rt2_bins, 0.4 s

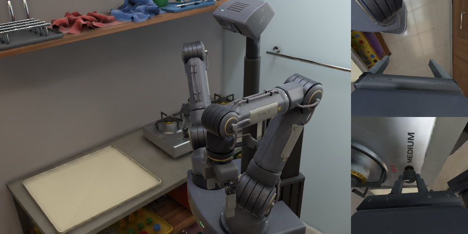R 29 -529 919, 40 19 -90, -42 91 0, 34. L 217 306 1169, 0 0 -100, 0 100 0, 110. Base. Camera 531 1015 1781, -25 -86 -44, -95 30 -5

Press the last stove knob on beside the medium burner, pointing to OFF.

0 128 128 120 128 128 128 200 128 128 128 128 128 128 0 128 128 128
